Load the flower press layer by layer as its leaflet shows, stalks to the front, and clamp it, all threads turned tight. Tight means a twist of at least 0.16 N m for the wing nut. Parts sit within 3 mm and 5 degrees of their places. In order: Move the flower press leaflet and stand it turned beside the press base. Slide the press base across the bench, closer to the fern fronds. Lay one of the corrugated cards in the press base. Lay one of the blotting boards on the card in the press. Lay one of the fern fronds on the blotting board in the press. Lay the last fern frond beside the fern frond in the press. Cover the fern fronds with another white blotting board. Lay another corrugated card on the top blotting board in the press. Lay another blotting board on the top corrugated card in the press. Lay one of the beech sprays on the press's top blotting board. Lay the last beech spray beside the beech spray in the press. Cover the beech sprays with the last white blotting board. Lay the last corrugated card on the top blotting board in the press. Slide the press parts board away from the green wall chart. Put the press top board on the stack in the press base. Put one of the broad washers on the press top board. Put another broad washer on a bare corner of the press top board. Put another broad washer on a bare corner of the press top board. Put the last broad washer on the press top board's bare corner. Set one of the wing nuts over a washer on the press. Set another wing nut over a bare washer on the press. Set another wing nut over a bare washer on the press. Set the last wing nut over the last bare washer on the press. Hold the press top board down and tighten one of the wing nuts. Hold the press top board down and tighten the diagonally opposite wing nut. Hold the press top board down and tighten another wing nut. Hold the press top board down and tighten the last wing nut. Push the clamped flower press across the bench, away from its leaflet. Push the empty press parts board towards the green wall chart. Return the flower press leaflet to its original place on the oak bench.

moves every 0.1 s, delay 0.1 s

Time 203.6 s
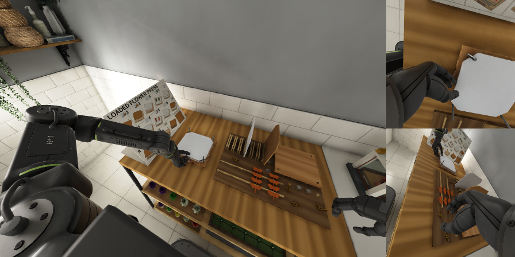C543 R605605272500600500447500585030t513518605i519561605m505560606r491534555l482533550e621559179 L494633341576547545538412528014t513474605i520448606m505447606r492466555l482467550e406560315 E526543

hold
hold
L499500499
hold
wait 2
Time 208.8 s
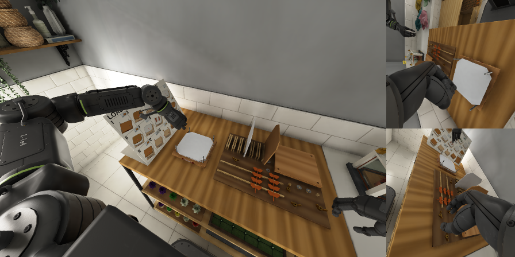C543 R605605272500600500447500585030t513518605i519561605m505560606r491534555l482533550e621559179 L485604361512588546419482555000t518463568i515461604m505463563r492466556l481468550e404552313 E526543

L496526518482470493500
L495526518482470493500
L495526518481470493500
L495527518482470492500
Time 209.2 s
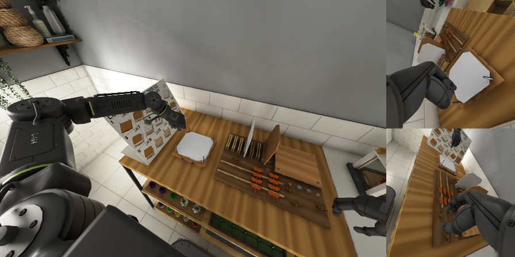C543 R605605272500600500447500585030t513518605i519561605m505560606r491534555l482533550e621559179 L484614368506596527403499523000t518463568i515461604m505463563r492466556l481468550e406554315 E526543

L495527517482470493500
L494526517483472493500
L495522514485476494500
L496516511489482495500e506504504
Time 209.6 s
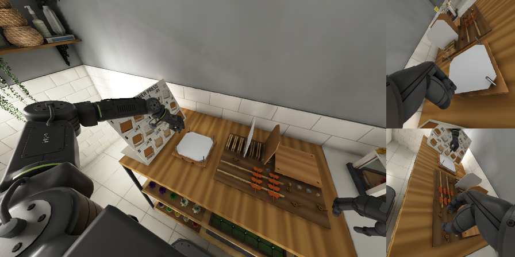C543 R605605272500600500447500585030t513518605i519561605m505560606r491534555l482533550e621559179 L482623373508599507401509488000t518463568i515461604m505463563r492466556l481468550e409558317 E526543

L498510506494488497500
hold
hold
hold
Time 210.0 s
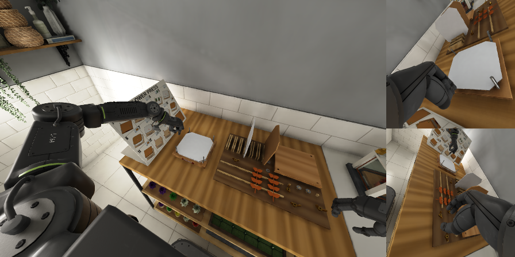C543 R605606272500600500447500585030t513518605i519561605m505560606r491534555l482533550e621559179 L482627375510599503403511477000t518463568i515461604m505463563r492466556l481468550e410559318 E526543

L499499500500500500500
hold
hold
L500499499
L500504499
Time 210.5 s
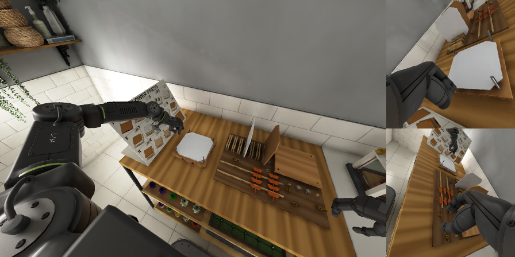C543 R605606272500600500447500585030t513518605i519561605m505560606r491534555l482533550e621559179 L482627375510599502403510477000t518463568i515461604m505463563r492466556l481468550e410559318 E526543

L500513499
L500521499500500501500
L499525499
L500522499
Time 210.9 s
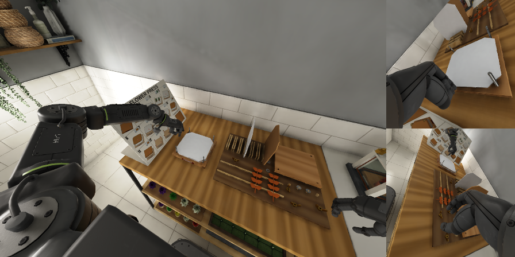C543 R605606272500600500447500585030t513518605i519561605m505560606r491534555l482533550e621559179 L482633375509600502403510477000t518463568i515461604m505463563r492466556l481468550e412562319 E526543

L501514498
L503507497
L505502496
L505500497
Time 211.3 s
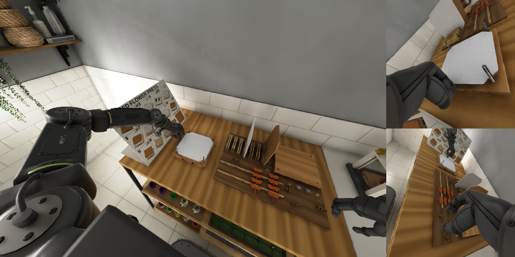C543 R605606272500600500447500585030t513518605i519561605m505560606r491534555l482533550e621559179 L483637375509600502403510477000t518463568i515461604m505463563r492466556l481468550e413564319 E526543

L504499498
hold
L499499499
L496494500
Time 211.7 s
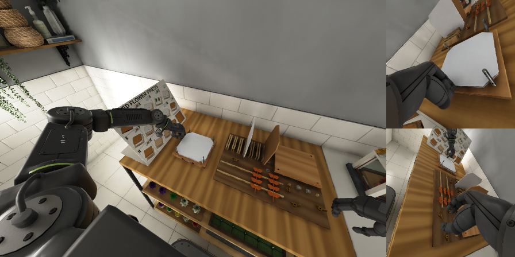C543 R605606272500600500447500585030t513518605i519561605m505560606r491534555l482533550e621559179 L484637374509600502403510477000t518463568i515461604m505463563r492466556l481468550e413563320 E526543

L495485501
L496476501
L497471500e493486496
L498475500e495487497
